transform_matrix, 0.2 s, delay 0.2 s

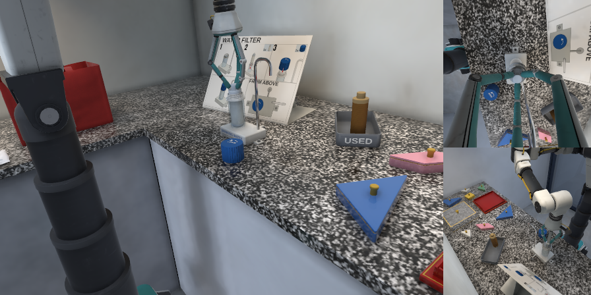R 513 1 163, 4 -1 -100, 82 -58 4, 20, tips 0 -15 199, 15 9 199, -15 9 199. Base. Camera -76 -712 377, 54 74 -41, 78 -62 -10
matrix: 0.578 0.815 0.045 0.513 0.816 -0.578 -0.007 0.001 0.021 0.040 -0.999 0.163; gripper: 0.020; thumb: 0.000 -0.015 0.199; index: 0.015 0.009 0.199; middle: -0.015 0.009 0.199
base: 0.000 0.000 0.000

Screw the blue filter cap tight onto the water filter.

matrix: 0.579 0.814 0.044 0.512 0.815 -0.579 -0.006 0.000 0.021 0.039 -0.999 0.172; gripper: 0.045; thumb: 0.000 -0.031 0.199; index: 0.028 0.016 0.199; middle: -0.028 0.016 0.199
